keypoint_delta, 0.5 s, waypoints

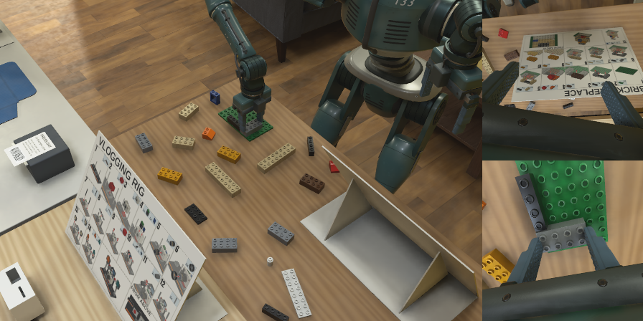R 26 1105 1179, -2 100 1, 78 0 62, 57. L 407 724 812, 0 100 0, 33 0 -95, 110. Base. Camera 1144, 0 73 68, 100 0 0

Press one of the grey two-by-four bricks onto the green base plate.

R499515500509501506494501494 L498501499501499501501499501 B500500500
